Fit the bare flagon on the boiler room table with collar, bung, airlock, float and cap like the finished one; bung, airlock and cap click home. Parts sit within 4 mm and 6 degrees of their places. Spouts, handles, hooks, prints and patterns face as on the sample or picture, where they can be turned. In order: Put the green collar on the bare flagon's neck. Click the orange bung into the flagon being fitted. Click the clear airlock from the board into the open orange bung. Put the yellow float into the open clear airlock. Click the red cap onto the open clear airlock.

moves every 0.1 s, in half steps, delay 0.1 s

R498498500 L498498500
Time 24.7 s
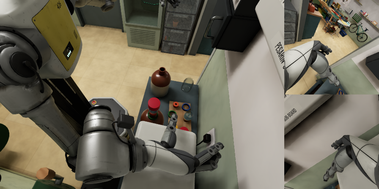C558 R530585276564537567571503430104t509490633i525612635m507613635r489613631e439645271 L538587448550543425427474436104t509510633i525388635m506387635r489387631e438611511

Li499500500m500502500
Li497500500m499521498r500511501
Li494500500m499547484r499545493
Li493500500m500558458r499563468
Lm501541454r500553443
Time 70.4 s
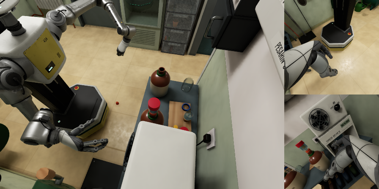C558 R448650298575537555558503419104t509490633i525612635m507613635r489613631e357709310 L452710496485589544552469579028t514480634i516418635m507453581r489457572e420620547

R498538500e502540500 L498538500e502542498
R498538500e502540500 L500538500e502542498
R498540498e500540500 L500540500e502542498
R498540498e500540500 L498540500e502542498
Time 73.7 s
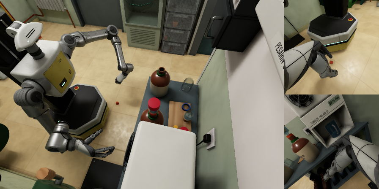C558 R448685298575537555558503419104t509490633i525612635m507613635r489613631e358745308 L438787474487592537572483567032t513482634i516416635m507453581r489457572e431684533

L466588452489522505500
L466590452489520505500
L468590452489520505500
L470592455491518505500e498572434
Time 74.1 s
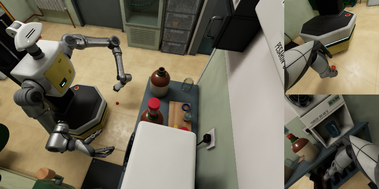C558 R448685298575537555558503419104t509490633i525612635m507613635r489613631e358745308 L430807463487594531582492556032t513482634i516416635m507453581r489457572e433702521

L471594457490518503500e496570430
L475596461490516503500
L478598466492512503500
L481598472
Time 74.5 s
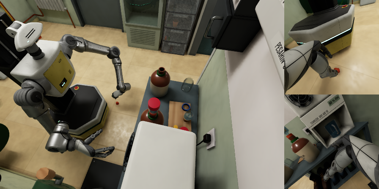C558 R448685298575537555558503419104t509490633i525612635m507613635r489613631e358745308 L424831453486596526589500545032t513482634i516416635m507453581r489457572e430722502

L485594480
L490578487500502498500
L497558494
L500530498
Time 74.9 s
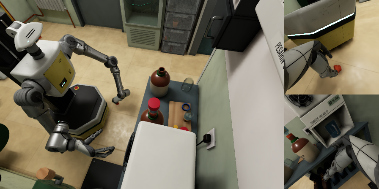C558 R448685298575537555558503419104t509490633i525612635m507613635r489613631e358745308 L422849450486596526590501544032t513482634i516416635m507453581r489457572e423734488

L500508500
hold
hold
hold
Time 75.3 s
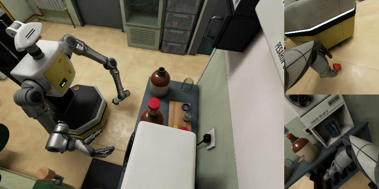C558 R448685298575537555558503419104t509490633i525612635m507613635r489613631e358745308 L422850450487596526590500544032t513482634i516416635m507453581r489457572e422734487

hold
hold
hold
L502498500
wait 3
L500512498
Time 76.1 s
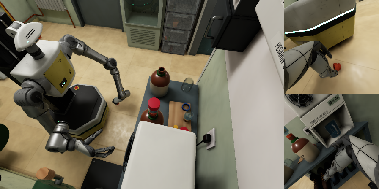C558 R448685298575537555558503419104t509490633i525612635m507613635r489613631e358745308 L422850450487596526590500544032t513482634i516416635m507453581r489457572e422734487

L502526498
L502534498
L502536500502498500500
L502532500
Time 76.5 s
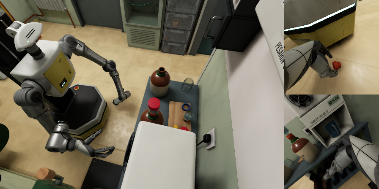C558 R448685298575537555558503419104t509490633i525612635m507613635r489613631e358745308 L423856449487596526590500544032t513482634i516416635m507453581r489457572e419739478

L500524498500500498500
L498512500
hold
hold
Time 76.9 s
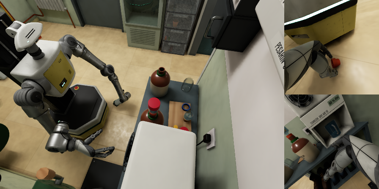C558 R448685298575537555558503419104t509490633i525612635m507613635r489613631e358745308 L423861449487596526589500545032t513482634i516416635m507453581r489457572e416741472

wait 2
Lt501496500i500503500
Lt501494500i500505500
hold
Lt501495500i500505500
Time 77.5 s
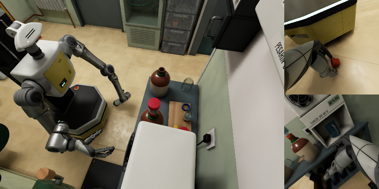C558 R448685298575537555558503419104t509490633i525612635m507613635r489613631e358745308 L423861449487596526590500545026t514478634i516420635m507453581r489457572e416741472

Lt501496500i500504500
Lt501496500i500504500
Lt501496500i500504500
Lt501495500i500504500
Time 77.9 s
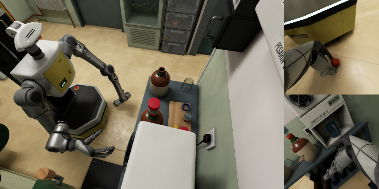C558 R448685298575537555558503419104t509490633i525612635m507613635r489613631e358745308 L423861449487596526590500545019t515473634i517424635m507453581r489457572e416741472

Lt501495500i500505500
Lt500495499i500505499m500500499
Lt501485496i502515496m500500497r500500497
Lt502475491i503525491m500500496
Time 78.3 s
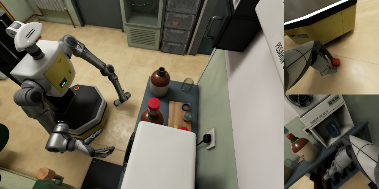C558 R448685298575537555558503419104t509490633i525612635m507613635r489613631e358745308 L423861449487596526590500545016t515471635i516426636m507453580r489457572e416741472

Lt503472490i504527490r500500497
Lt503472490i505528490m500500497r500500497
L500488500t503472490m500500497r500500497
L502466500t503472490i504528490m500500497r500500497e528478545
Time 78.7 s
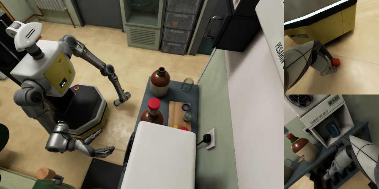C558 R448685298575537555558503419104t509490633i525612635m507613635r489613631e358745308 L423861449487596526590500545014t515470634i517427635m507453576r489456568e416741472

L506440499t503472490m500500497r500500497e541460570
L508418497t503473491m500500497r500499497e546450579
L511404495496500498500t503472490m500500497r500499497
L515398490490500497500t503472490m500500497r500499497
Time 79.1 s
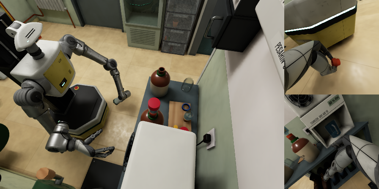C558 R448685298575537555558503419104t509490633i525612635m507613635r489613631e358745308 L424846448488596526590499544014t515470634i517427635m507452572r489456563e426730491

L518396486483498494500t503472490m500500497r500499498
L520396483479498490500t503472490m500499497
L522398481474498489500t503472490r500498499e516438569
L524400479474500489500t503472490
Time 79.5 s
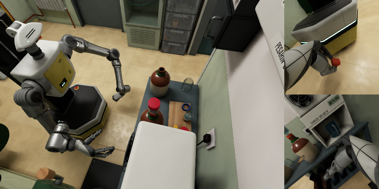C558 R448685298575537555559503419104t509490633i525612635m507613635r489613631e358745308 L428824445495599513589499545014t515470634i517427635m507452568r489455561e431716509

L523402475472500487500t503472490
L525402473470498486500t503472490
L527404473468498486500t503472490
L529404472468500486500t503472490
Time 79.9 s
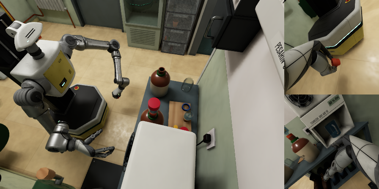C558 R448685298575537555558503419104t509490633i525612635m507613635r489613631e357745309 L434802438505600492589499546014t515470634i517427635m507451568r489453560e431705521

L529406470468500484500t503472490e493456543
L528406468468498484500t503472490e493458539
L530408468466498484500t503472490e488466536
L530408468466498484500t503472490e487470530
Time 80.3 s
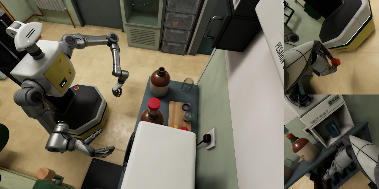C558 R448685298575537555558503419104t509490633i525612635m507613635r489613631e358745308 L440782431517594470588499547014t515470634i517427635m507451568r489453560e429696530

L532410466468500484500t503472490
L532410466468500484500t503472490
L532410464470498484500t503472490
L534410464472498483500t503472490
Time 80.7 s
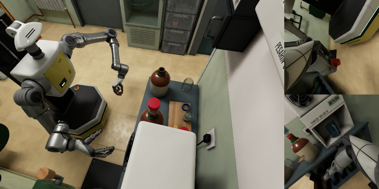C558 R448685298575537555558503419104t509490633i525612635m507613635r489613631e358745308 L446764424527583451588500547014t515470634i517427635m507451568r489453560e427691534

L534412464472500485500t503472490
L534412464474500487500t503472490e506488499
L534412464476498489500t503472490e511484495
L534414464481500490500t503472490e515484492
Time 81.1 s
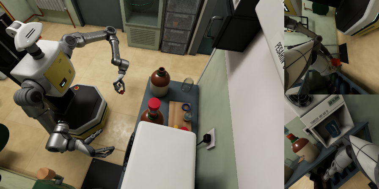C558 R448685298575537555558503419104t509490633i525612635m507613635r489613631e358745308 L455742414536567435588500548014t515470634i517427635m507451568r489453560e428687535

L528426468487500494500t503472490
L521442475t503472490
L514460484t503472490
Lt503472490
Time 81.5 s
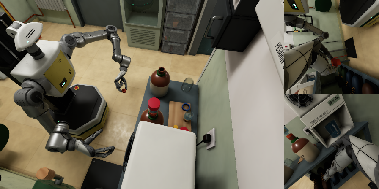C558 R448685298575537555558503419104t509490633i525612635m507613635r489613631e358745308 L460728408539560430588500548014t515470634i517427635m507451568r489453560e431684533

Lt503472490
Lt503472490
Lt503472490
Lt503472490
Lt503472490
L500496500t503472490
R498492500e500494500 L500492500t503472490e502494498
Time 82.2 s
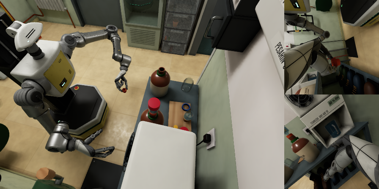C558 R448685298575537555558503419104t509490633i525612635m507613635r489613631e358745308 L461726407539560430588500548014t515470634i517427635m507451568r489453560e432683532

R498486500e500486500 L498486500t503472490e502486498
R498478500e500480502 L498478500t503472490e500480498
R500474500e500474502 L498472500t503472490e500476498
R500468500e500468502 L498468500t503472490e500470498
